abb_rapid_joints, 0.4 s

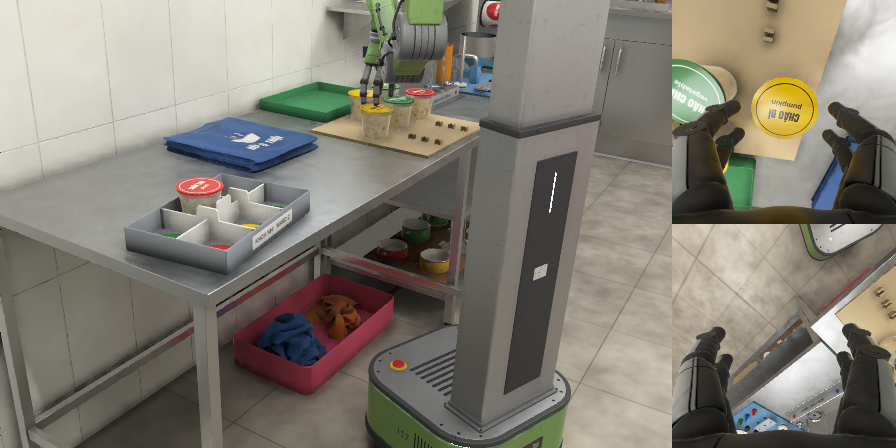R joints 55 -27 94 52 105 165 -17, 296 -511 209, 0 0 -100, 40 91 0, 126, tips 18 -74 147, 18 74 147, -18 74 147, -18 -74 147. L joints -29 -4 52 68 112 157 81, 455 -13 127, 0 0 -100, -48 87 0, 98, tips 19 57 147, 18 -57 147, -18 -57 147, -18 57 147. Torso joints 745. Base. Camera -1074 1273 610, 73 -55 -40, -59 -81 2
T_ROB_R: MoveAbsJ [55.4,-26.9,93.8,51.5,105.0,164.7,-16.5], vmax, fine, tool0;
T_ROB_R: g_MoveTo 126.1;
T_ROB_R: Set_thumb [18.4,-73.8,146.7];
T_ROB_R: Set_index [18.4,73.7,146.7];
T_ROB_R: Set_middle [-18.4,73.7,146.7];
T_ROB_R: Set_ring [-18.4,-73.7,146.7];
T_ROB_L: MoveAbsJ [-29.3,-3.7,51.7,68.0,112.3,156.7,80.6], vmax, fine, tool0;
T_ROB_L: g_MoveTo 97.8;
T_ROB_L: Set_thumb [18.7,57.2,146.8];
T_ROB_L: Set_index [18.4,-56.7,146.7];
T_ROB_L: Set_middle [-18.4,-56.7,146.7];
T_ROB_L: Set_ring [-18.4,56.9,146.8];
Set_torso [745.2];
Set_base [0.0,0.0,0.0];

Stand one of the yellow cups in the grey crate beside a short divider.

T_ROB_R: Set_index [18.4,73.6,146.7];
T_ROB_R: Set_middle [-18.4,73.6,146.7];
T_ROB_L: MoveAbsJ [-29.1,-2.5,47.7,70.0,114.5,154.2,82.6], vmax, fine, tool0;
T_ROB_L: g_MoveTo 98.0;
T_ROB_L: Set_thumb [18.7,57.1,146.9];
T_ROB_L: Set_index [18.4,-56.9,146.7];
T_ROB_L: Set_middle [-18.4,-57.1,146.6];
T_ROB_L: Set_ring [-18.4,57.5,146.8];
